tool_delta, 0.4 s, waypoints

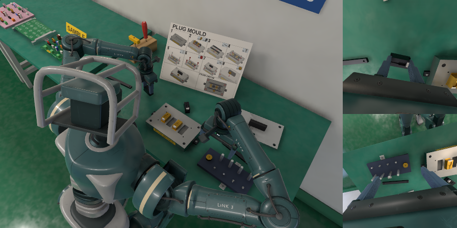R 179 760 445, 0 100 0, -77 0 63, 110. L -100 888 854, 2 100 0, 64 -1 -77, 44. Base. Camera 944, 2 79 61, 100 -2 0

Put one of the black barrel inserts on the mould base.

R501500500 L492566454500499541490 B500500500
